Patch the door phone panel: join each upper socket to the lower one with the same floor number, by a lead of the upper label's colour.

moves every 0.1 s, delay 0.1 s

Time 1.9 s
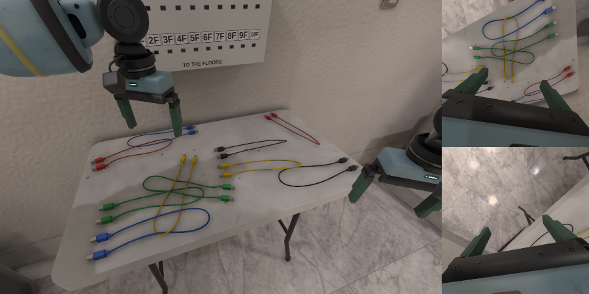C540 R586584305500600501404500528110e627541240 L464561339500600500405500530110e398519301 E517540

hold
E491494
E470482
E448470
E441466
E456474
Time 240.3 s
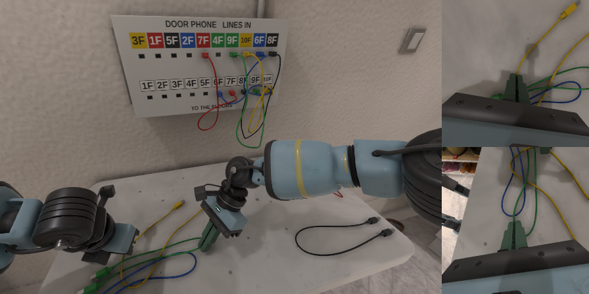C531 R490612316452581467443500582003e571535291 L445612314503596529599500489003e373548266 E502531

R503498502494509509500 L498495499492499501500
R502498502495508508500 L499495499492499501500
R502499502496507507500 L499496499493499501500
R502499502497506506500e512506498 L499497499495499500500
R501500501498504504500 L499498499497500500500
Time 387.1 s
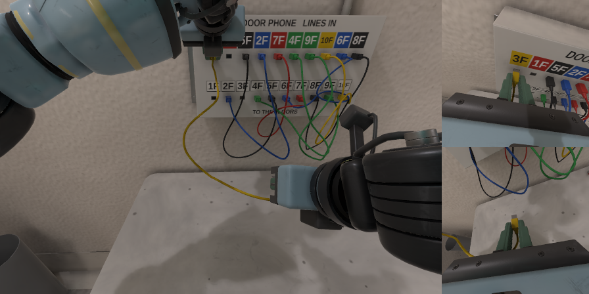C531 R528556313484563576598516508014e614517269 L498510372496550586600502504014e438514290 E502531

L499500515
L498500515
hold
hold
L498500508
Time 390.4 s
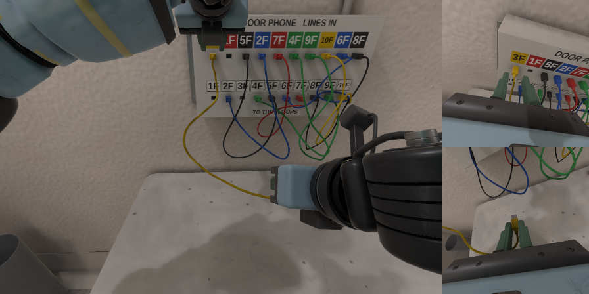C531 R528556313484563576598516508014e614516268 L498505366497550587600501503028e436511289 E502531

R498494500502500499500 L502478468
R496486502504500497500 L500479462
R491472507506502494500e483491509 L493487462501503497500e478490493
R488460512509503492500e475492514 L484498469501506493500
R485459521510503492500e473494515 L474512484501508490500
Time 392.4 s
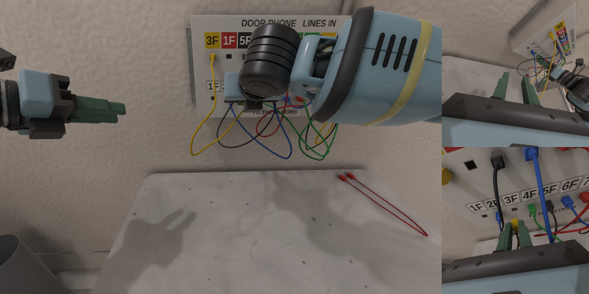C531 R516534366497550587600500504014e586517284 L454532334563536569573442464028e365549255 E502531

hold
hold
hold
hold
hold
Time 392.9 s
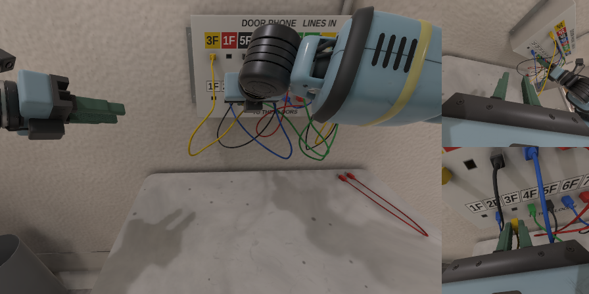C531 R516534366497550587600500504014e586517284 L454532334563536568573442464028e365549255 E502531

hold
hold
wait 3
R500500501
R501502505
R501503509501500500500
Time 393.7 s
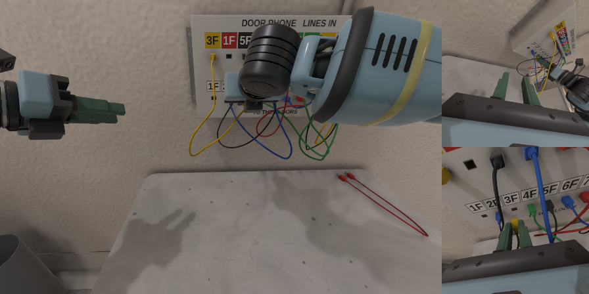C531 R516534366497550587600500504014e586517284 L454532334563536568573442464028e365549255 E502531

R501502510
R500500509
R499499508
R499500506
R500500505
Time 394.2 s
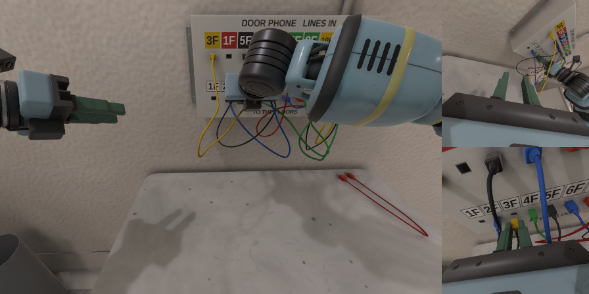C531 R516535371497549587600500504014e584519285 L454532334563536568573442464028e365549255 E502531

R500500505
hold
hold
hold
hold
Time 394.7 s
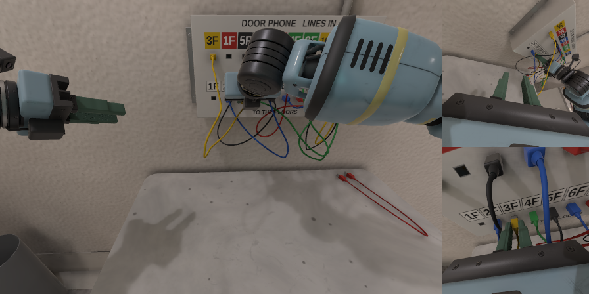C531 R516535373497549587600500504014e583519285 L454532334563536568573442464028e365549255 E502531

hold
hold
R499500508
R499500514
R499500515
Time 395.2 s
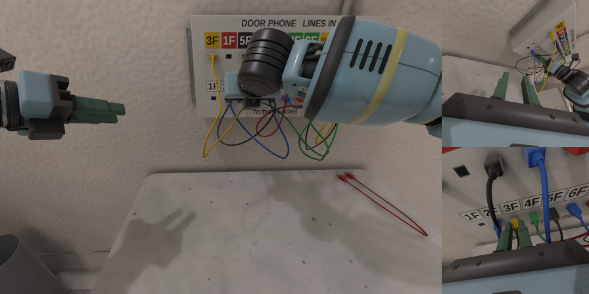C531 R516535373497549587600500504014e583519285 L454532334563536568573442464028e365549255 E502531

R499500514
hold
R499501513
R499501509
R499501505
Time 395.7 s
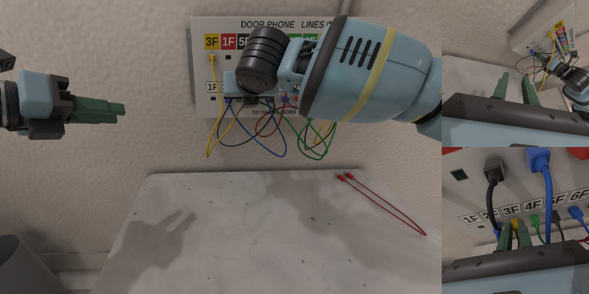C531 R516535376497551586600499504014e581520287 L454532335563536569573442463028e365549256 E502531

R499501504
hold
hold
R499501501
R499501498
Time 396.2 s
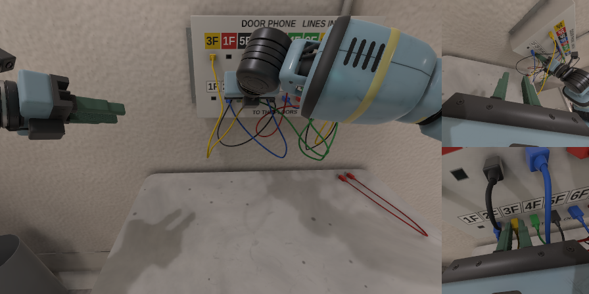C531 R516535375497550587600500504014e582520286 L454532334563536569573442464028e365549255 E502531

R499500497501500500500
L500500499
hold
hold
R499500497499500500514
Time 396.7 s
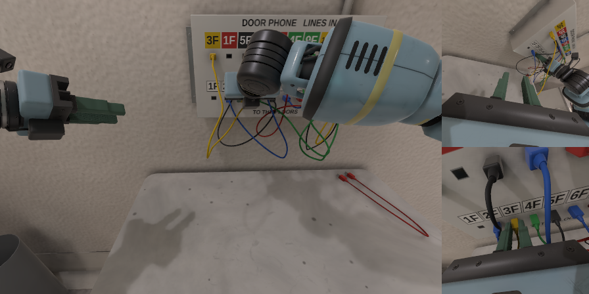C531 R516535374497549587600500504014e583520285 L454533334563537568573442464028e365549255 E502531

hold
hold
R500500500500500500500
hold
R500499500
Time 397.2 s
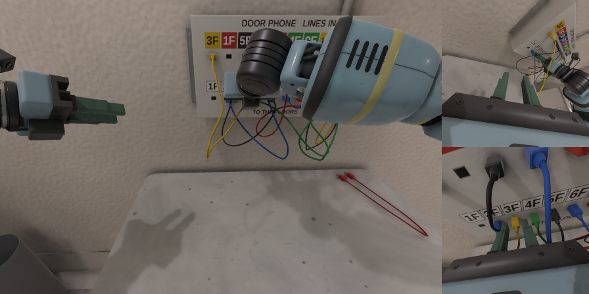C531 R516535374497549587600500504028e582519286 L454533334563536568573442464028e365549255 E502531

R500496496501500500500
R501490484
R501485474e511487492
R501488480e508488493
R500496493
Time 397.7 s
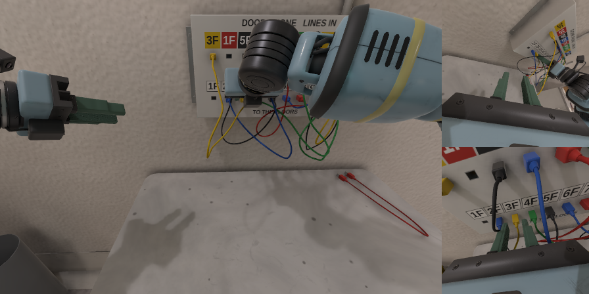C531 R516531368497548588600500504028e585516283 L454533334563536568573442464028e365549255 E502531

hold
hold
hold
hold
hold
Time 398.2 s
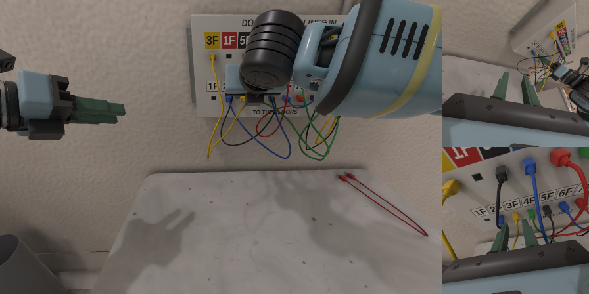C531 R516530366497548588600500504028e586515283 L454533334563536568573442464028e365549255 E502531

R500500500
hold
hold
hold
hold
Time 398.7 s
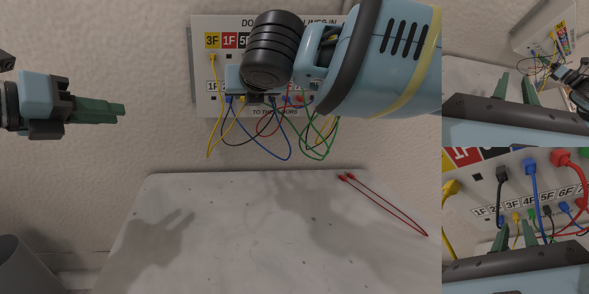C531 R516530366497548587600500504028e586515283 L454533334563536568573442464028e365549255 E502531

hold
hold
hold
hold
hold
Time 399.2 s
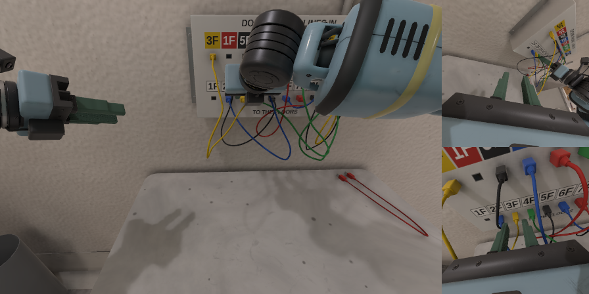C531 R516530366497548588600500504028e586515283 L454533334563536568573442464028e365549255 E502531

R501500487499500500500 L500505498499498502500
R502499473 L500511496499496504500
R504498461498499501500 L500516494499493506500
R505499453497498502500 L500520494499492508500
R506499449496498502500 L501521493498491509500e502497504
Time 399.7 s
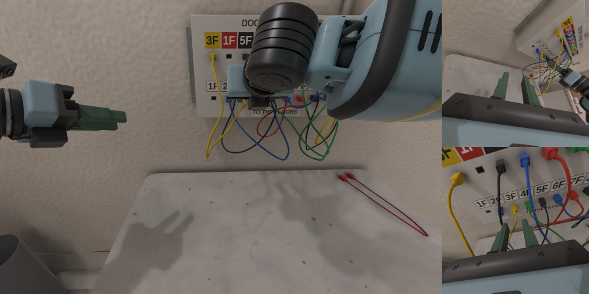C531 R517530356496550587600500504028e591514281 L454537333557541572578446469028e365549255 E502531

R505500449495497502500 L502521493498491508500e504496506
R505503449494496503500 L502522493498491508500
R506506450494495504500e523498486 L502524493498491508500
R508516455495495505500e525503486 L503525493498491508500
R508526461496495505500e524512490 L504524493498491508500
